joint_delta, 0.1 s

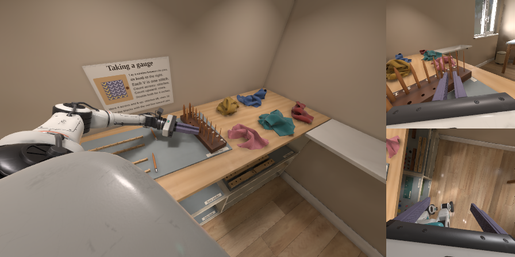R joints 6 114 34 134 -50 91 -109, 274 -280 331, 15 3 -99, -29 -95 -8, 128. L joints 35 74 -68 69 6 57 -121, 517 385 86, 61 -77 -21, -78 -63 3, 16. Torso joints 388. Base. Head 42 41. Camera 132 57 545, 56 51 -66, 67 -74 0

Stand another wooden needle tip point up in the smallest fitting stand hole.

L533533480536452473613506 B500500500 E499500
